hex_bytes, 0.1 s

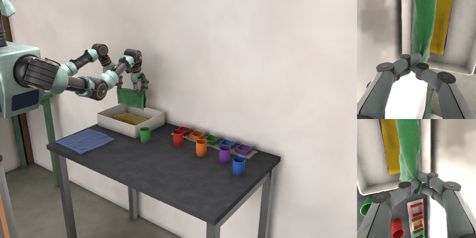R -206 623 1908, 11 92 38, 57 -38 73, 0, tips 0 -5 144, 12 8 148, -12 13 144. L -350 623 2018, 34 92 20, -57 37 -74, 0, tips 0 -5 141, 12 0 145, -12 -16 144. Base. Camera 844, 0 38 92, 100 1 0

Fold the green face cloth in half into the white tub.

7FF7FD7FB800800800FFF8008008008008008008008008008038037FB800800800FFF800800800800800800800800800800800800
